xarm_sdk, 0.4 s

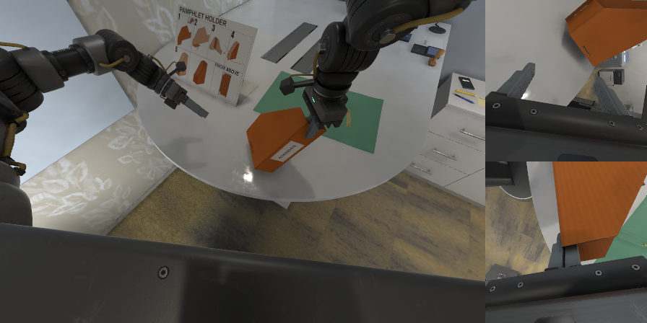R 460 -132 1258, 0 -1 -100, 97 24 0, 1. L 577 195 1185, -14 -78 -62, -67 -38 63, 95. Base. Head 6 57. Camera 119 8 1619, 54 6 -84, 11 -99 0
right.set_servo_cartesian([460.3, -131.9, 1257.7, 180.0, 0.7, 103.9])
right.set_gripper_position(8)
left.set_servo_cartesian([576.6, 195.2, 1185.4, 134.1, -27.9, -34.4])
left.set_gripper_position(734)
base.move(0.0, 0.0, 0.0)
head.move(6.2, 57.2)

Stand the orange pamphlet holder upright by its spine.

right.set_servo_cartesian([468.9, -154.5, 1273.4, 180.1, 17.5, 110.7])
right.set_gripper_position(0)
left.set_servo_cartesian([576.7, 195.3, 1185.3, 134.1, -27.9, -34.4])
head.move(6.3, 57.1)
